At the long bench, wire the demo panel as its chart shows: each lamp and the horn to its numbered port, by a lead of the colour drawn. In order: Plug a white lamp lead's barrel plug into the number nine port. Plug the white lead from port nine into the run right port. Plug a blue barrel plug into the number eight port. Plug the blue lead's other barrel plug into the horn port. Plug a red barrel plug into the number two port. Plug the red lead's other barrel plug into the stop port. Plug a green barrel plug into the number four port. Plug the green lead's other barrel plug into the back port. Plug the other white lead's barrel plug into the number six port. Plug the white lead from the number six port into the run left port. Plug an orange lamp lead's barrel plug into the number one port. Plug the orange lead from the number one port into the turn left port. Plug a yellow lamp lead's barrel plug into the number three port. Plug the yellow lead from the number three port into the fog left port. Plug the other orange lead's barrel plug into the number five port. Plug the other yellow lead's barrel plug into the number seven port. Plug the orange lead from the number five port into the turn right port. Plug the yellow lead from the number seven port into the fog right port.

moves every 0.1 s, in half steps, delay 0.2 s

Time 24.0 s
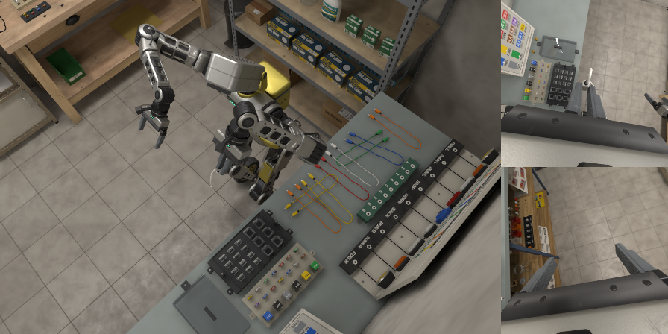C563 R377843458454578459434500575110e378791548 L464766382460585465433500575012e534773402

B486500500
hold
B500500504
B500500510
B499500517
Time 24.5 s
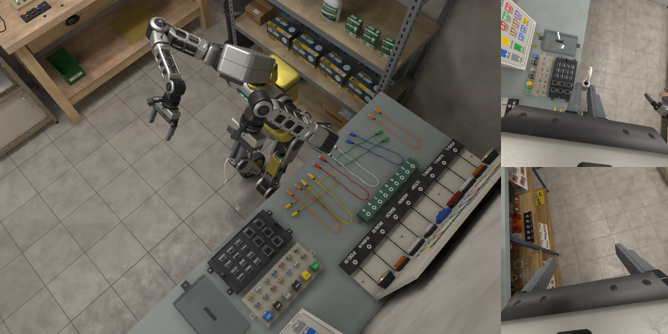C563 R385843465454579459433500575110e386791555 L472766389460585465433500575012e543773410

B499500523
L502500499 B500500530
B500500536
R500500497 L502500499 B500500542
B500500548
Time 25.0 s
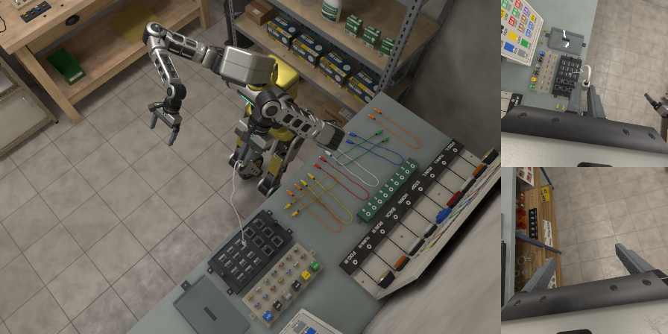C563 R389843455458579455427500569110e383791544 L482766387464585462427500569012e552773414

B500500554
B500500559
L501500502500498500500 B500500563
B500500567
B500500571
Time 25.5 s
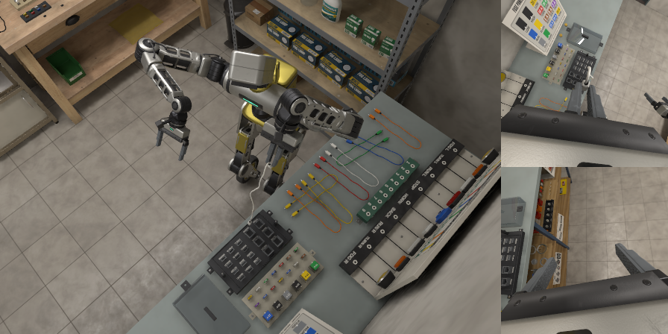C563 R402843434467579448415500553110e378791519 L507766386472585455415500553012e571773428

B500500575
R503500500 L502500499 B500500578
B500500581
B500500583
B500500584
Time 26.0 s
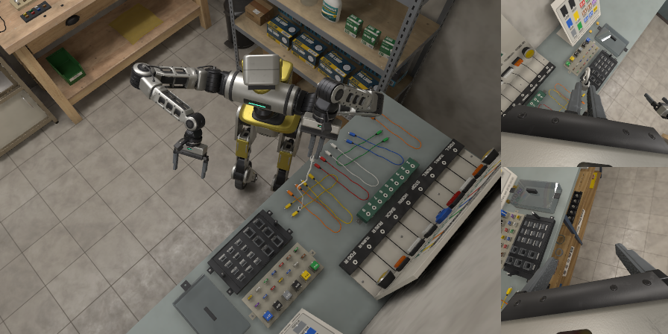C563 R426843411483579441404500528110e381791484 L541767393486585449404500527012e591773452

B500500584
B500500585
B500500585
B500500585
B500500583
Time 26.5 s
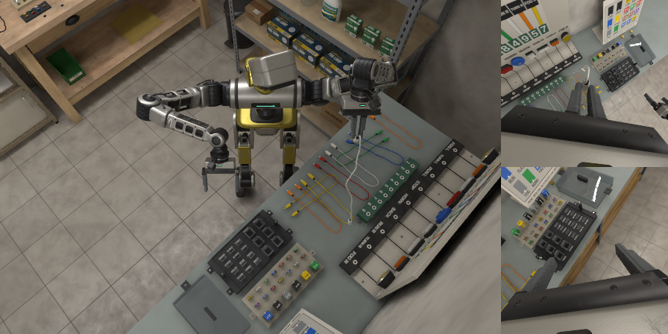C563 R461843393502579438400500496110e394791449 L575767412502585447400500495012e605773484

B500500582
B500500579
B500500577
B500500573
B500500570
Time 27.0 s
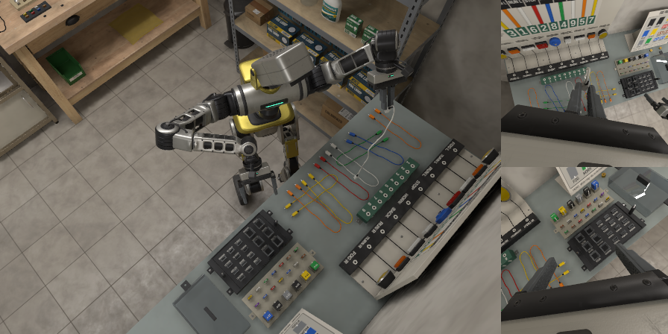C563 R498843387521579442406500466110e418791420 L601767441518585450406500465012e608773517

B500500566
R499500498 B500500561
B500500556
B500500551
L499498498 B500500545
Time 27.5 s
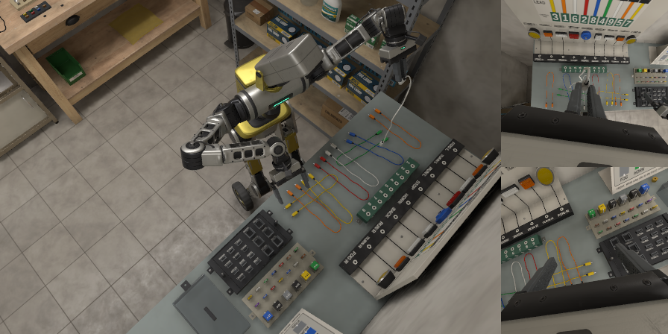C563 R526843391534579448416500445110e437791406 L614767466529585456417500445012e604773539

B500500539
L499500498 B500500533
R497500500 B500500527
B500500520
B500500513
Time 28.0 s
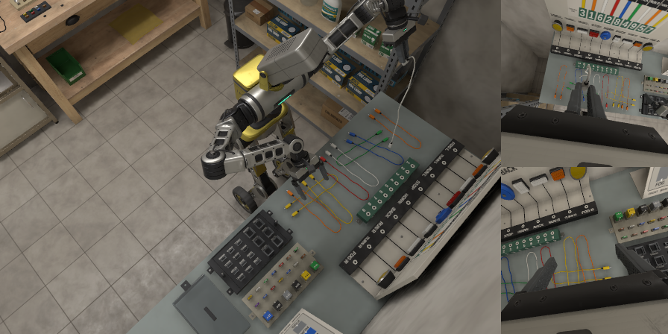C563 R546843397542579455427500432110e456791397 L620766486536585462427500431012e597773557

L499500498 B500500507
hold
L499500498500502500500
hold
hold
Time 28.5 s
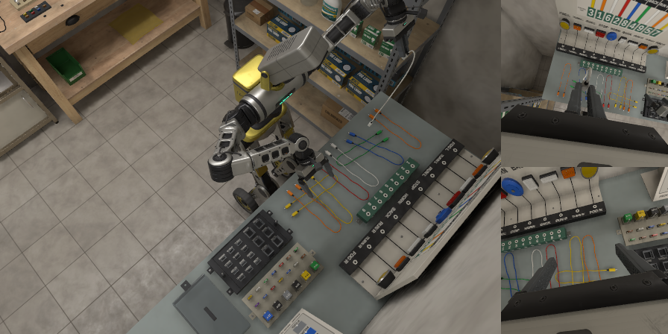C563 R550843399544579456429500429110e459791396 L620766490538585463430500429012e595773560

hold
hold
hold
hold
hold
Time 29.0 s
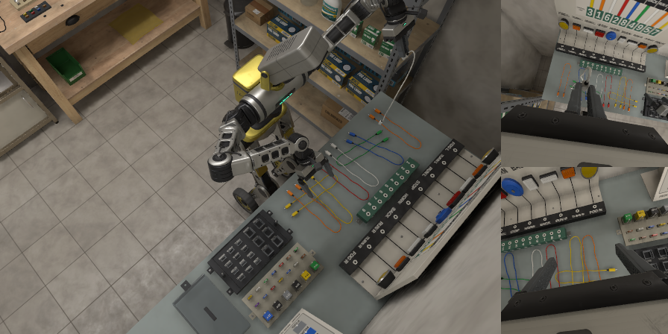C563 R550843399544579456429500429110e459791396 L620766490537585463429500429012e596773560

hold
hold
hold
hold
hold
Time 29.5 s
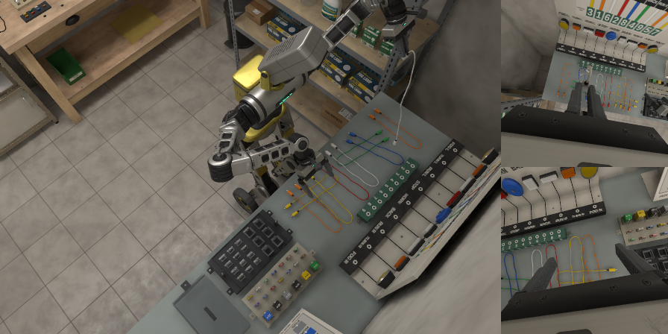C563 R550843399544579456429500429110e459791396 L620766490537585463429500429012e596773560

hold
hold
hold
hold
hold
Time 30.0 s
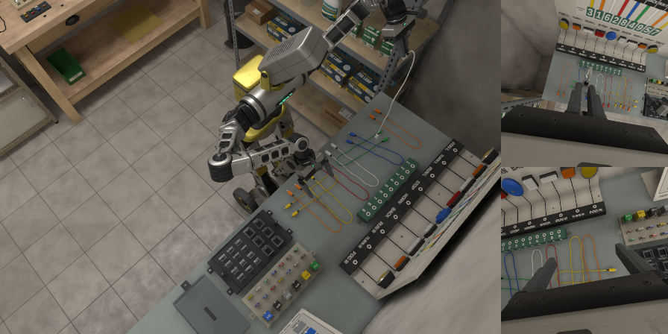C563 R550843399544579456429500429110e459791396 L620766490537585463429500429012e596773560

hold
hold
hold
hold
hold
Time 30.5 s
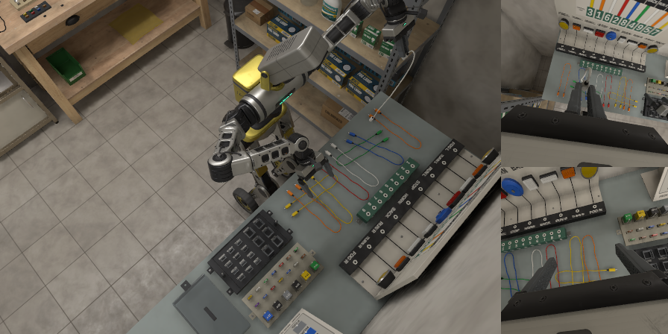C563 R550843399544579456429500429110e459791396 L620766490537585463429500429012e596773560

hold
hold
hold
hold
hold
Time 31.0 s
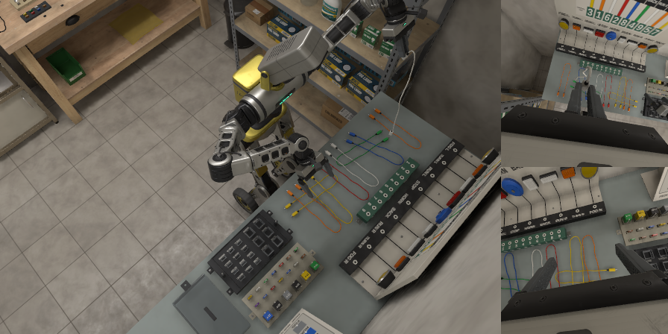C563 R550843399544579456429500429110e459791396 L620766490537585463429500429012e596773560

hold
hold
hold
hold
hold
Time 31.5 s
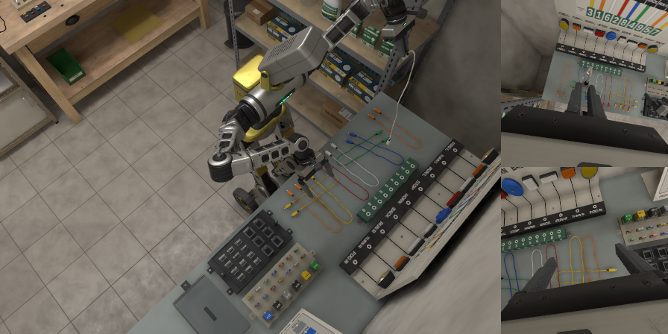C563 R550843399544579456429500429110e459791396 L620766490537585463429500429012e596773560

hold
hold
hold
hold
hold
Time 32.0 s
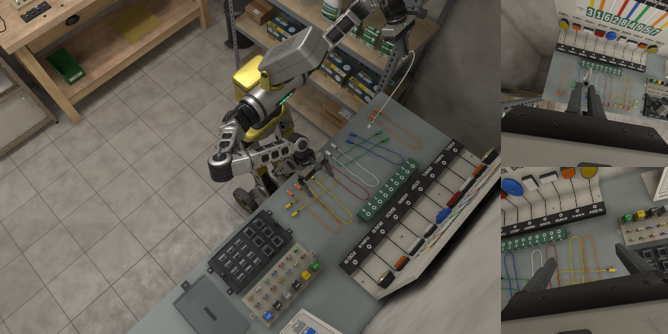C563 R550843399544579456429500429110e459791396 L620766490537585463429500429012e596773560

hold
hold
hold
hold
hold
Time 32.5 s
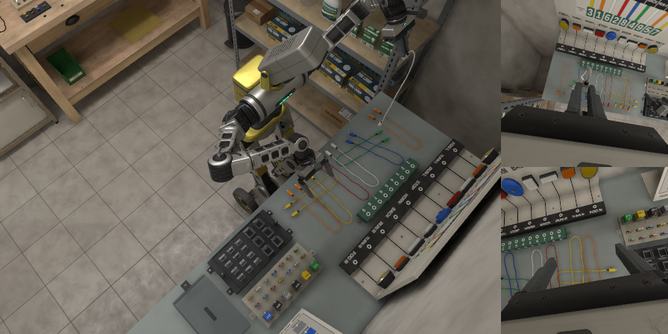C563 R550843399544579456429500429110e459791396 L620766490537585463429500429012e596773560

hold
hold
hold
hold
hold
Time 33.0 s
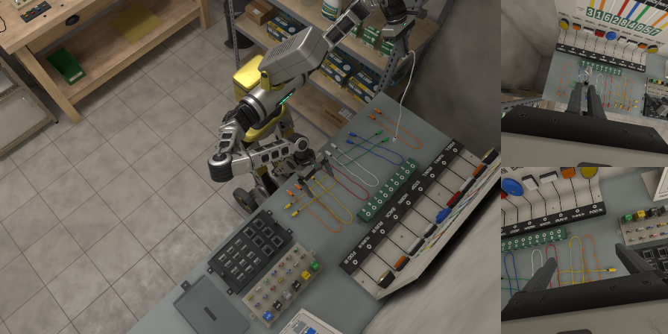C563 R550843399544579456429500429110e459791396 L620766490537585463429500429012e596773560

hold
hold
hold
hold
hold
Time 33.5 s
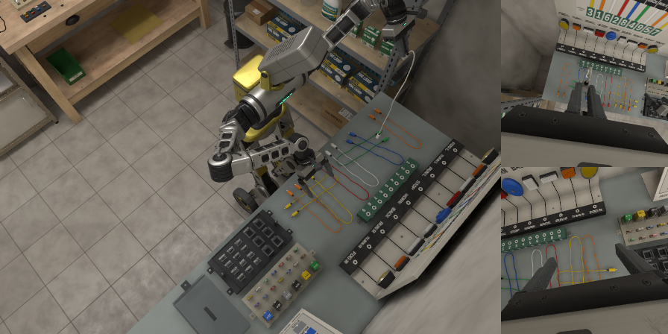C563 R550843399544579456429500429110e459791396 L620766490537585463429500429012e596773560

R491512489508500507460 L487504493501500502500
R481528475516500518460 L471510482502500503500
R466548456529500531460 L452518466506500505500
R455564441539500541460 L436524456509502508500
R449570433544500544460 L424528450510502510500
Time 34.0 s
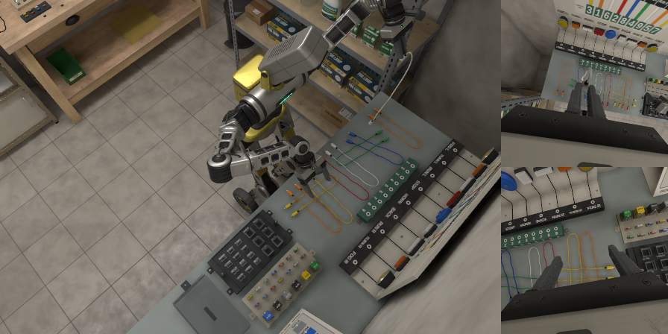C563 R547847395536586463429500429070e458794394 L616768488536586464429500429012e595771558

R450566438543500543488 L419530446510500510500
R461550452533498533500 L417530448509500511500e480476460
R476532468521498521500 L420532448509502511500
R488514484511500511500 L429542456507502510500
R496504495 L442560464508500507500
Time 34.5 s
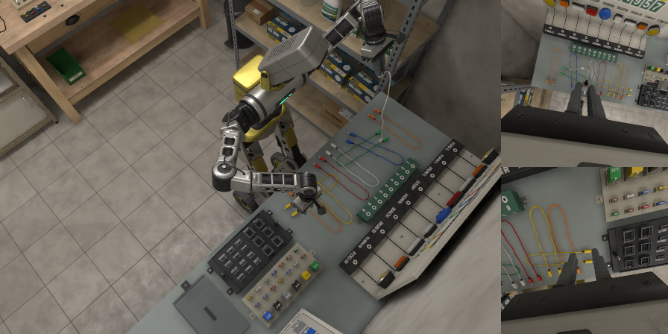C563 R535863380503600497430500429028e462802391 L595776474528592472429500430012e591766547

L466586478508500507500
L484610489506500508500
L500626493506500508500e537530509
L508636491507500510500e537532502
L511642489507500510500e538538491
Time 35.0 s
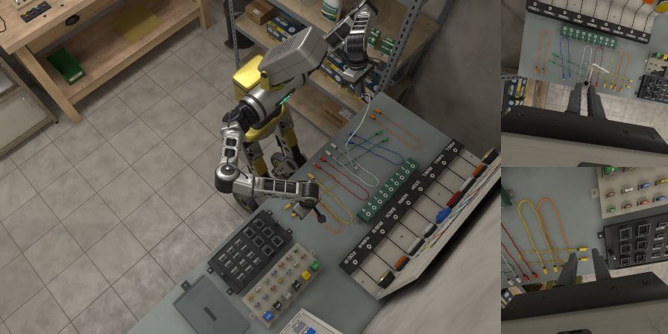C563 R534864379500600501430500429028e463802391 L585798467522595478429500430012e596769544

L513644487510500510500e540542480
L515644486510500510500e538542471
L515644486509500511500e536544465
L515644486507500510500e532548460
L515640483509500508500e529550453
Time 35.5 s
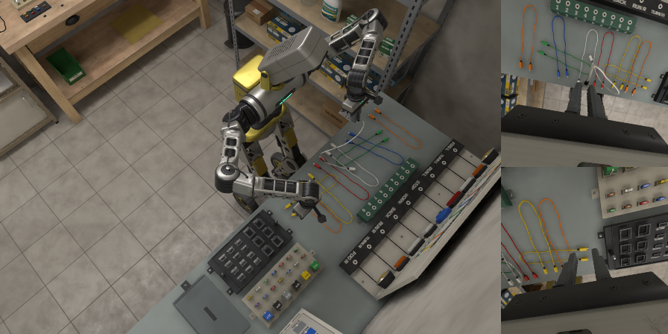C563 R534864379500600500430500429028e463802391 L588837464513598487429500429012e606780538

L512628473e522548443
L510606454499500498500e511540436
L506568425487500490500e495522428
L501534396480500480500
L498506376472500473500
